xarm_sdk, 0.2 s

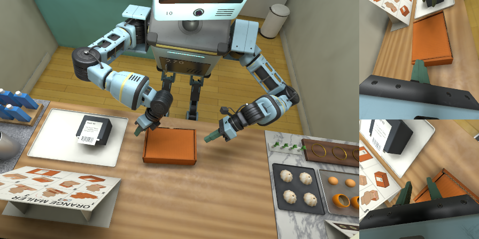R 510 -148 127, 18 -42 -89, -77 50 -39, 39. L 519 142 155, 33 -69 -64, -84 8 -53, 0. Base. Camera 874 2 898, -50 1 -86, -12 99 8
right.set_servo_cartesian([510.0, -147.7, 127.1, -156.6, -13.5, -128.7])
right.set_gripper_position(301)
left.set_servo_cartesian([518.7, 142.2, 155.5, -140.4, -33.8, -120.4])
left.set_gripper_position(0)
base.move(0.0, 0.0, 0.0)

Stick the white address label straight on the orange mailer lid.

right.set_servo_cartesian([525.3, -181.9, 131.2, -147.2, -13.7, -142.4])
left.set_servo_cartesian([533.2, 136.8, 154.2, -157.9, -32.4, -104.3])
left.set_gripper_position(2)
base.move(-0.1, 0.0, 0.0)
